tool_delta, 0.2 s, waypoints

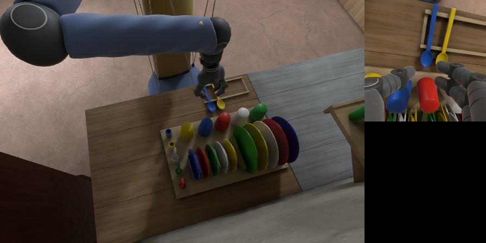R 134 785 476, 13 99 -1, 93 -11 36, 35, tips 0 -29 177, 15 29 179, -15 28 178. Base. Camera 927, 1 92 39, 100 -1 0

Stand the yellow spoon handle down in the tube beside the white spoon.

R525541527509514510499i500500500m500499501 B500500500
